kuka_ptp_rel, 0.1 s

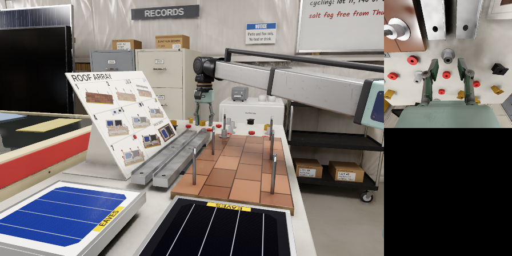R joints -49 97 229 236 0 -97 49, 647 697 937, 0 0 -100, 0 100 0, 44. Torso joints 557. Base. Camera -409 461 1157, 94 26 -22, 26 -96 0

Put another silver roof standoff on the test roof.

PTP_REL {A1 0.00, A2 -0.28, A3 -0.2, A4 -0.3, A5 0.00, A6 0.28, A7 0.00}
